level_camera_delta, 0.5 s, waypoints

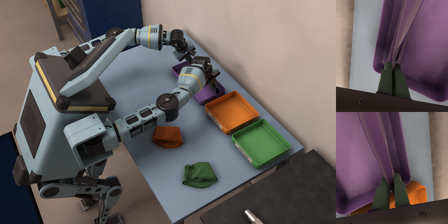R 201 1271 1272, 36 91 21, 79 -42 45, 10. L 86 1272 1470, 35 91 21, -79 41 -46, 3. Base. Camera 2167, -2 76 65, 100 3 0

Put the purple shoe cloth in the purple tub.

R465539479493500512496 L465539480493500512497 B500500500
